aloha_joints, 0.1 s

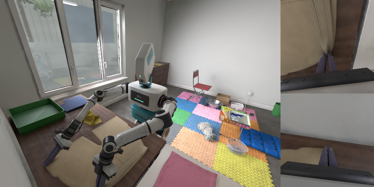R joints 93 9 -124 42 -103 29 -126, 819 -148 779, 77 4 -63, 5 -100 0, 4. L joints 104 22 -122 60 -78 58 -141, 686 211 778, 35 1 -94, -5 100 0, 9. Torso joints 206. Base. Camera 821 576 1478, -70 -58 -41, -65 76 3
[1.814, 0.383, -2.128, 1.047, -1.356, 1.012, -2.456, 0.07, 1.621, 0.159, -2.169, 0.739, -1.801, 0.503, -2.207, 0.03, 0.206, 0.000, 0.000, 0.000]

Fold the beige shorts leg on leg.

[1.803, 0.374, -2.127, 1.030, -1.352, 1.017, -2.466, 0.04, 1.614, 0.154, -2.165, 0.731, -1.789, 0.505, -2.222, 0.00, 0.205, 0.000, 0.000, 0.000]
